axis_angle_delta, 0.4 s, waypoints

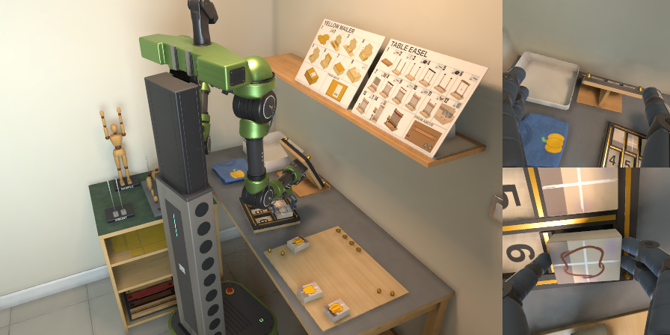R 364 -68 68, 10 9 -99, 91 -41 5, 76, tips 0 -48 145, 12 46 146, -12 46 147. L 475 324 516, 81 -18 -55, -14 -98 11, 126, tips 0 75 145, 12 -74 147, -12 -74 147. Base. Camera -790 -1274 1268, 54 67 -50, 77 -64 -3

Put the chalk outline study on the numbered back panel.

right position: 0.4 0.3 -0.9; rotation: -0.51 0.86 0.00 5.4; gripper: 7.4; thumb: 0.0 0.2 0.0; index: 0.0 -0.1 0.0; middle: 0.0 -0.2 0.0
left position: 0.0 0.0 0.0; rotation: 0.68 -0.73 0.07 0.1
base: 0.0 0.0 0.0
